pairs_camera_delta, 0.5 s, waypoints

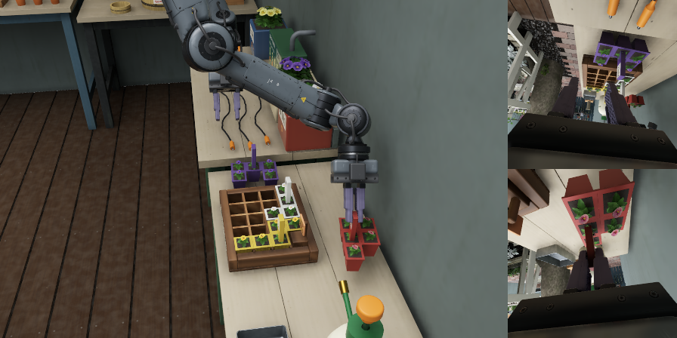R 217 103 1036, -1 100 -4, 100 0 -2, 11. L -74 -149 1337, 5 100 -8, 100 -4 6, 44. Camera 1669, 0 -80 -61

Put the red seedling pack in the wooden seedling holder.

R: position x=-9 y=-74 z=-45 rotation rx=-0.3 ry=-23.3 rz=-17.5 grip=-1 | L: position x=+0 y=+0 z=+0
